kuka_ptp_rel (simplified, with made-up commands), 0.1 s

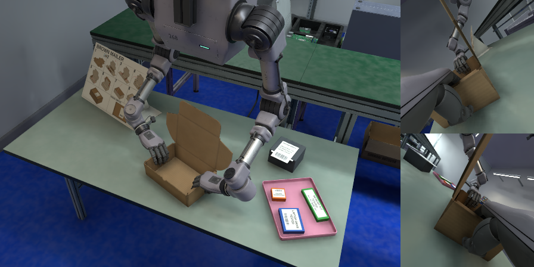R joints -37 8 98 78 -64 -111, 119 -121 28, 11 39 -91, 22 89 41, 9, tips 12 38 122, 22 62 123, 5 62 125, -12 65 122, -34 75 109. L joints -25 6 93 68 -81 -111, 154 117 27, -1 -41 -91, 5 91 -41, 13, tips 13 -35 122, 22 -62 125, 5 -64 125, -12 -66 122, -33 -72 109. Torso joints 657. Base. Camera 948 610 1112, -64 -41 -65, -56 83 1

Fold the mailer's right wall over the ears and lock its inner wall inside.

R: PTP_REL {A1 -0.27, A2 0.31, A3 -0.15, A4 1.25, A5 0.50, A6 -0.58}
R: GRIP(0.0)
R: SET_thumb({thumb_x 2.5, thumb_y 4.9, thumb_z -4.7})
R: SET_index({index_x -0.1, index_y 2.0, index_z 0.7})
R: SET_middle({middle_x 0.0, middle_y 2.4, middle_z 2.1})
R: SET_ring({ring_x -0.3, ring_y 3.3, ring_z 0.8})
R: SET_little({little_x -0.9, little_y 5.4, little_z -0.3})
L: PTP_REL {A1 0.46, A2 0.21, A3 -0.94, A4 1.11, A5 -0.32, A6 -0.79}
L: GRIP(0.0)
L: SET_thumb({thumb_x -0.3, thumb_y -2.0, thumb_z -1.2})
L: SET_index({index_x -0.1, index_y 1.6, index_z -1.2})
L: SET_ring({ring_x 1.0, ring_y -1.5, ring_z 1.4})
L: SET_little({little_x -0.6, little_y -6.8, little_z 0.3})
